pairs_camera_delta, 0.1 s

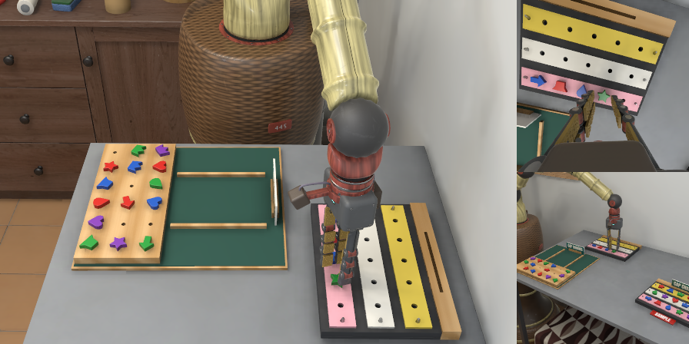R 134 152 1077, -1 77 64, 28 62 -73, 34. Base. Camera 871, 1 -77 -64

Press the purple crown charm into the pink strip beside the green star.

position x=-19 y=-29 z=+2 rotation rx=+0.0 ry=+4.6 rz=+3.9 | base forward=+0 left=+0 turn_left=+0.0
